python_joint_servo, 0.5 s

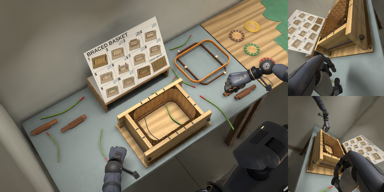R joints 90 90 -100 110 138 -48 -69, 439 -315 963, 13 28 -95, 40 86 31, 0, tips 17 38 106, 19 50 107, 7 44 68, -10 42 60, -21 40 54. L joints 75 74 -96 108 81 -31 -23, 512 309 846, 20 11 -97, -60 80 -3, 9, tips 18 -30 107, 18 -64 108, 6 -43 74, -10 -40 66, -21 -39 59. Torso joints 669. Base. Camera -32 555 2410, 42 -30 -86, -59 -81 0
right.servo_j([1.577, 1.563, -1.748, 1.916, 2.401, -0.839, -1.200])
right.gripper.move(0.000)
right.move_thumb(0.017, 0.038, 0.106)
right.move_index(0.019, 0.050, 0.107)
right.move_middle(0.007, 0.044, 0.068)
right.move_ring(-0.010, 0.042, 0.060)
right.move_little(-0.021, 0.040, 0.054)
left.servo_j([1.304, 1.295, -1.681, 1.888, 1.413, -0.539, -0.400])
left.gripper.move(0.009)
left.move_thumb(0.018, -0.030, 0.107)
left.move_index(0.018, -0.064, 0.108)
left.move_middle(0.006, -0.043, 0.074)
left.move_ring(-0.010, -0.040, 0.066)
left.move_little(-0.021, -0.039, 0.059)
torso.move(0.669)
base.move(0.000, 0.000, 0.000)

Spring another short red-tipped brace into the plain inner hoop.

right.servo_j([1.576, 1.563, -1.749, 1.916, 2.402, -0.839, -1.201])
right.move_thumb(0.018, 0.040, 0.105)
right.move_index(0.019, 0.049, 0.106)
right.move_middle(0.007, 0.044, 0.067)
left.servo_j([1.267, 1.148, -1.587, 1.803, 0.971, -0.727, 0.464])
left.move_thumb(0.018, -0.030, 0.106)
left.move_little(-0.021, -0.040, 0.060)
